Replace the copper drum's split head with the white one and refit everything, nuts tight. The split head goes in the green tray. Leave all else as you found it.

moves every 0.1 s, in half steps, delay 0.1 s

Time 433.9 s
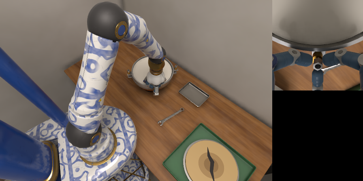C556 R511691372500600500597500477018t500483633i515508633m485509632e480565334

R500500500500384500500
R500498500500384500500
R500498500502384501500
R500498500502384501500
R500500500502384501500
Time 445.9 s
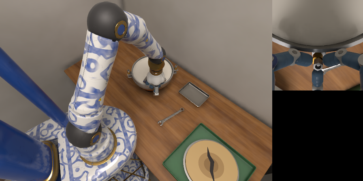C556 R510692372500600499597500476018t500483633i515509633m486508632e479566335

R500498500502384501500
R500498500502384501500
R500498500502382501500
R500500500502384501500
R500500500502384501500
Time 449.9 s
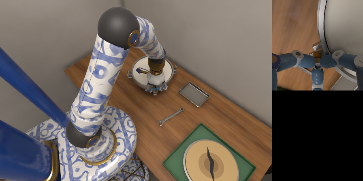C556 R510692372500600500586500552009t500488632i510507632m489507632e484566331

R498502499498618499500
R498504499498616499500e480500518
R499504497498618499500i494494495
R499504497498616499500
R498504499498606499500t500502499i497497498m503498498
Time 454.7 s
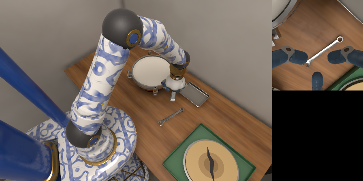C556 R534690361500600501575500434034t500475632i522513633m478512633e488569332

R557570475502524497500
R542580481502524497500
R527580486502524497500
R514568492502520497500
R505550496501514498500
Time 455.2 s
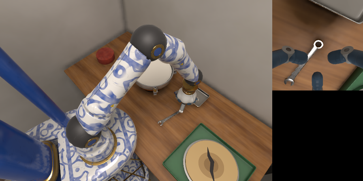C556 R549711355502600501555500417034t500475632i522513633m478512633e504585337

R501528498
hold
hold
hold
R499516502
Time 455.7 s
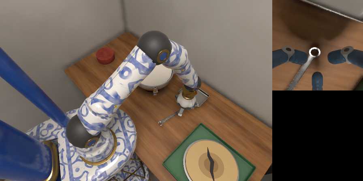C556 R549716354502600502552500414034t500475632i522513633m478512633e505588337

R498532503501500498500
R499536502
R500530500
R500516500
hold
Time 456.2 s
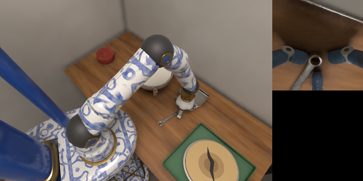C556 R549723355503600502552500415034t500475632i522513633m478512633e508593339

hold
R500500500
R500502500
R500502500
R500504500
Rt500503500i498499500m502499500
Rt500506501i496498500m504498501
hold
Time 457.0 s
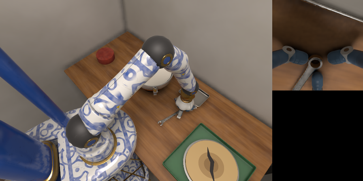C556 R549724355503600502552500415032t500477632i521512632m479512632e508593339

Ri496498500m503498501
Rt500503500i496498500m504498501
Rt500498500i496498500m501499501
Ri496498500m499501500
Ri496497500
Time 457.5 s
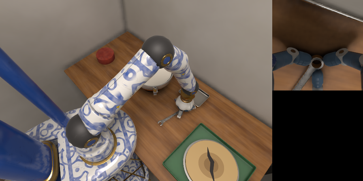C556 R549724355503600502552500415022t500479632i514508632m483510632e508593339

Ri496497500
Rt500503499i497498498m503498499
Rt500509495i490494492m512494493
Rt500515491i484491485m518490487
Rt500515491i483490485m517489487
R500502500t500515491m513490490
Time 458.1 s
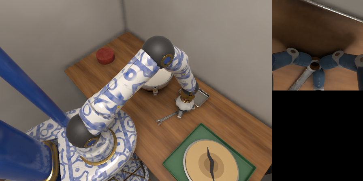C556 R549724355503600502552500415014t500481631i510507630m488509629e508593339

Ri484489486
Rm512489490
hold
R500504500
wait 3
Ri485488485m511488490
hold
hold
R500484500
R500464500
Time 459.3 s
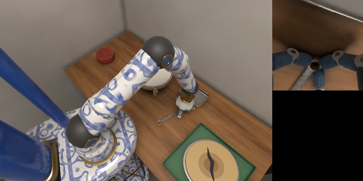C556 R549724355503600502552500414014t500481632i510507631m488509629e508592339

R501444498t500515489m511487490
R500430500498496499500
R502434501498478499500
R499446502499458502500
R502460501499446502500
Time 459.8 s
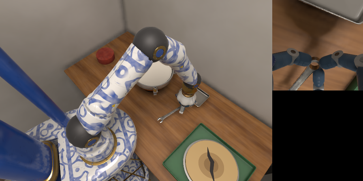C556 R549710355504600502558499418014t500481632i510506630m488509630e502583336

R501466503499442502500
R500466504501442503500
R500468504502442501500t500516488i486488486m510487490
R499468506500440500500
R498468508499442502500
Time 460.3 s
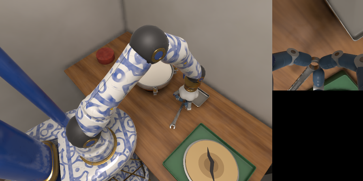C556 R549699356502600503594499465014t500481632i510506630m488509630e501576328

R497468510499442502500
R497468510500442500500
R497470512502442501500
R496470514502442501500
R496472514500442500500
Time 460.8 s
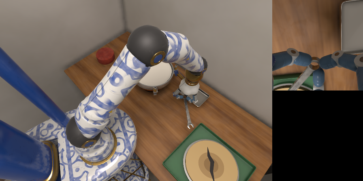C556 R548692359500600503599500516014t500481632i510506630m488509630e500574323

R495472516500442500500
R494472518500442500500t500517487i486488487m509486491
R494474518500442500500
R493476519500442500500
R494476522500442500500
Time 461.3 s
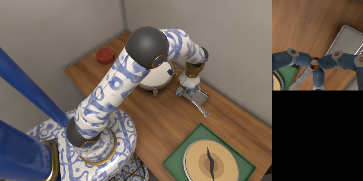C556 R546684363498600502575500566014t500481632i510506631m488508630e500572320

R494476522500442500500
R491478523500442500500
R492480525500442500500
R491482523500446500500
R496490514500468500500i488489487m509486489
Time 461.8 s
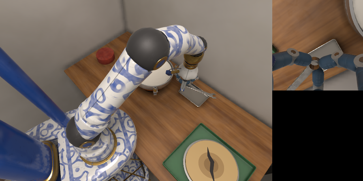C556 R544678369498600501528500596014t500481632i509506631m488508631e501572319

R500496504500490500500
hold
hold
R495492509500476500500
R490484520501450498500
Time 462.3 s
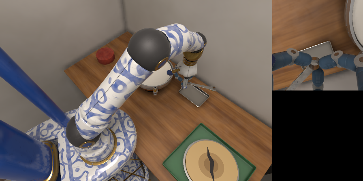C556 R544677371497600500511500599014t500481632i509506630m487508631e501572319

R491484527501442498500t500516487i488489489
R490486529500442500500
R491488527500442500500
R491486527501442498500t500517486m509486490
R490488529501442498500
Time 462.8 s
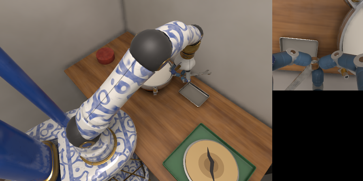C556 R541673379498600499457500590014t500481632i509506631m487508631e503574320

R490490529501442498500
R490492529500440500500
R490490529502442501500
R490492529503442499500
R490494529501442498500i489489490m508486490e513516505
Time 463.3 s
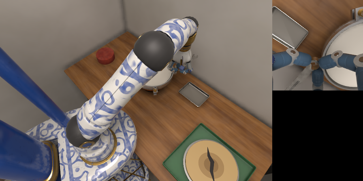C556 R538670387499600498415500553014t500481632i509506631m487508631e505577323

R489496531501442498500
R492498530503442499500
R490498529502442501500
R490498529500442500500
R490502529501442498500
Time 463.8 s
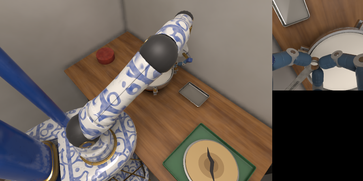C556 R536670395500600497400500499014t500481632i509506631m487508631e508583326

R490502529503442499500
R490506529503444499500
R492510525503446499500
R491522518502454501500
R496532511500468500500
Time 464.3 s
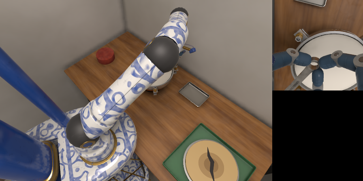C556 R533672403501600498415500447014t500481632i509506631m487508631e510588330

R499538506501484498500
R499536502i490489490
R500522500
hold
hold
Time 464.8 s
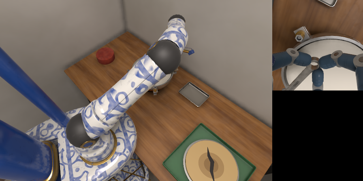C556 R533680404502600498421500438014t500481632i509505631m487508631e511591331

hold
R507514504500490500500
R513530513499482502500m507485490
R515532514498482499500
R510524511499486497500
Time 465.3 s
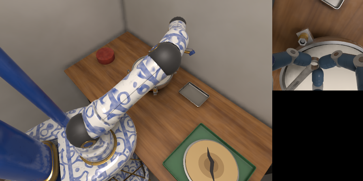C556 R535684406501600498427499432014t500481632i509505631m487508631e513595333

R504510505500492500500i491489491
R502502501
hold
hold
R493504503
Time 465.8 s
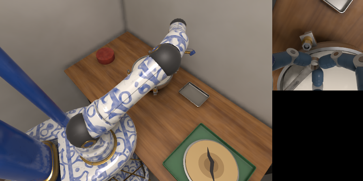C556 R536686407502600497430500428014t500481632i510505631m487508631e513598335

R489508507501498498500
R484508511
R483502513
R482500510
R482500510
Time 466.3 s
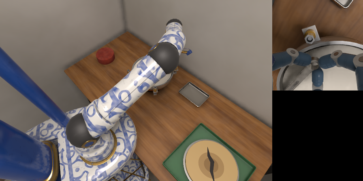C556 R532688410503600497431500428014t500481632i510505631m487508631e512598337

R485500510
R488498509
R492498505t501517485i491489492m506485490
hold
hold
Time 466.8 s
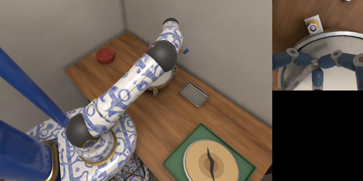C556 R529688412503600498431500428014t500481632i510505631m487507631e511598339

R486498492501510503500
R473498484501522503500
R459498478500532500500
R451498478500540500500
R441498479500546500500e483466490
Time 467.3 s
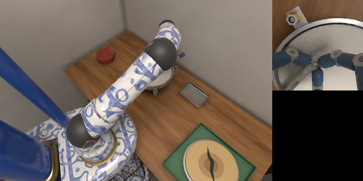C556 R523688407502600497418500442014t500481631i510504631m487507631e510594337

R436498483499548502500
R433498488499548502500
R431498494499548502500
R432498501499548502500
R430498507499548502500
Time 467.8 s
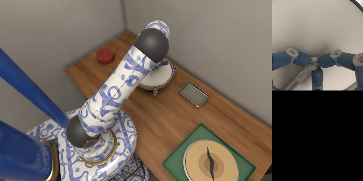C556 R506688403501600496401501484014t500481631i510504631m487507631e503584336

R432500513499548502500
R435500519499548502500
R443498522500544500500
R450498521502536501500
R463500520502528501500
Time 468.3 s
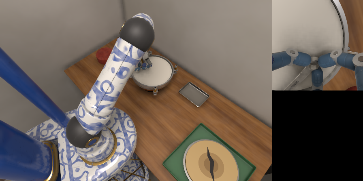C556 R489688406499600496404500528014t500480631i510504632m487507631e494580342

R475500515500520500500
R485498510
hold
R499500502502500501500
R499500502
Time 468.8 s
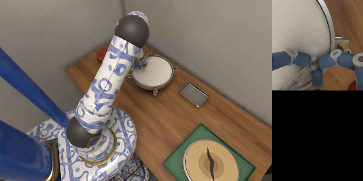C556 R485688409499600497408500540014t500480631i510504632m487507631e490580345

R499500502500500500500
hold
R500498500500498500500
R510498494500490500500
R520500491502482501500
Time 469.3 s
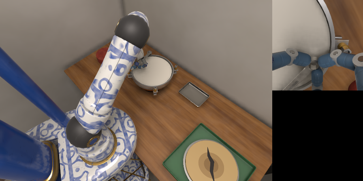C556 R485688408499600496408500539014t500480631i510504632m487507631e490580344

R514500492502486501500
R505500491
R498500480
R495496469
R494488466
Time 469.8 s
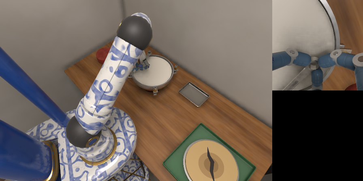C556 R487688404498600497405499532014t500480631i510504632m487507631e492579342

R500482469500498500500
R521478477500486500500
R544478482500472500500
R566480483500460500500
R581484485501452498500
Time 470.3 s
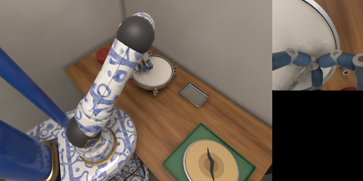C556 R495683397499600497401499513014t500480631i510504632m487507631e495574333

R590490493501446498500
R593494500500444500500
R594500510501444498500
R589504518503446499500
R577508523503450499500
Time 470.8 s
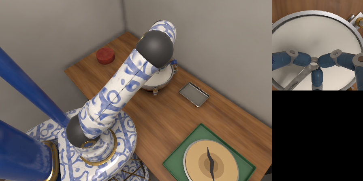C556 R520682398500600497408499461014t500480631i510504632m487507631e507584329

R563512523501458498500
R545514522501468498500
R531514518501478498500
R517508510501488498500
hold
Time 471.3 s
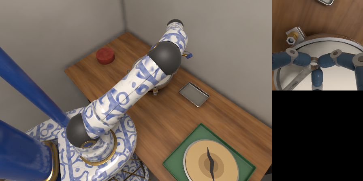C556 R532685403501600497422499438014t500480631i510504632m487507631e512593332

hold
hold
R495508504503498499500
R489516507503496499500
R485516510501496498500
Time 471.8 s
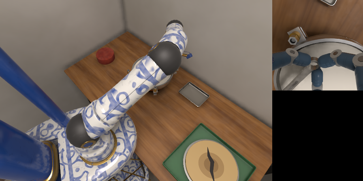C556 R531686404502600498423500437014t500480631i510504632m487507631e512593332

R483512513t501518486i490490490m506485490
R482506515500498500500
R482502515
R482500515
R482500515
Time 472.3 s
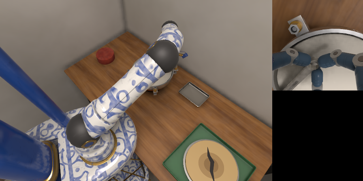C556 R527688407503600498424500435014t500480631i510504631m486507631e511595335

R490500508
hold
R497500501502500501500t501517487
hold
hold
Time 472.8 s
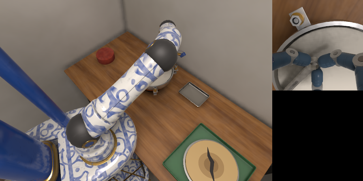C556 R525689409503600498424501435014t500480631i510504631m486507631e510595337

R487498495500510500500
R472498488500522500500
R460498485500530500500
R449498484499536502500e488474493
R441496486499542502500
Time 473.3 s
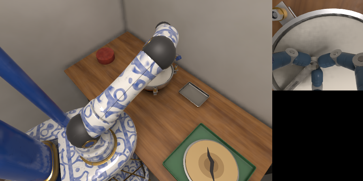C556 R519689405503600497413501450014t500480631i510504631m487507631e508591336

R434498489501546503500
R431498494501546503500
R433498500499544502500
R440498504499540502500
R447498508500534500500
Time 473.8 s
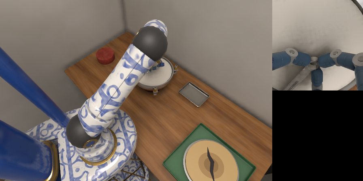C556 R502689403501600497400500494014t500480631i510503631m487507631e501582337

R458498508500526500500
R468498507501518503500
R483498506
R491498504500502500500
hold
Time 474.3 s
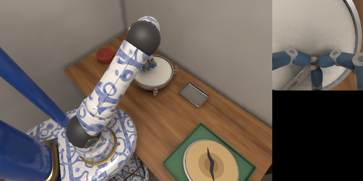C556 R496689404500600497400500508014t500480631i510503631m487506631e497581339

hold
R509498501502490501500
R519498500502482501500
R515498498500486500500
R508500495
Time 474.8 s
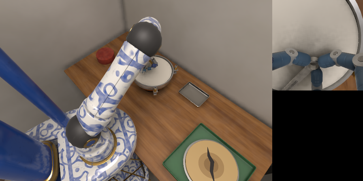C556 R498689403500600497400500501014t500480631i510504631m486506631e498581338

R504500481
R505496468
R506488466
R506480471
R513466478502496501500
